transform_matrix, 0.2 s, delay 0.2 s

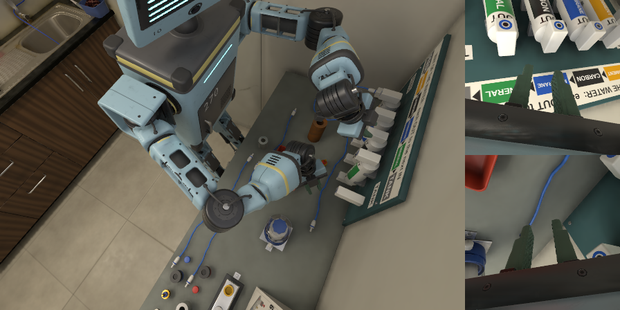R 527 -115 112, 45 -10 -89, 67 69 26, 26. L 586 32 352, 57 35 -74, -5 92 39, 26. Base. Camera 458 -430 935, -30 34 -89, 88 47 -12
right matrix: -0.589 0.672 0.449 0.527 0.714 0.693 -0.103 -0.115 -0.380 0.260 -0.888 0.112; gripper: 0.026
left matrix: -0.819 -0.052 0.571 0.586 0.182 0.921 0.345 0.032 -0.544 0.386 -0.745 0.352; gripper: 0.026
base: 0.000 0.000 0.000

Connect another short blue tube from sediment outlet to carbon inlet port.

right matrix: -0.589 0.673 0.448 0.527 0.713 0.693 -0.104 -0.114 -0.380 0.258 -0.888 0.111
left matrix: -0.819 -0.051 0.572 0.586 0.182 0.921 0.343 0.032 -0.545 0.385 -0.745 0.352
base: -0.009 0.003 -0.156
